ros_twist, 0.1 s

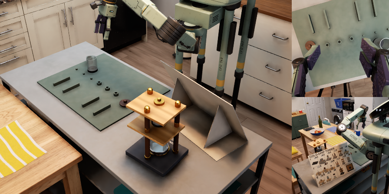R 567 -265 1126, 28 -10 -95, -36 -93 0, 74. Base. Camera 1573 860 1828, -62 -53 -58, -65 76 -1

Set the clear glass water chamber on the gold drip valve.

twist: {linear: {x: -0.079, y: -0.200, z: -0.080}, angular: {x: -0.04, y: -0.04, z: -0.03}}
gripper: {position: 0.074}
cmd_vel: {linear: {x: 0.000, y: 0.000}, angular: {z: 0.00}}
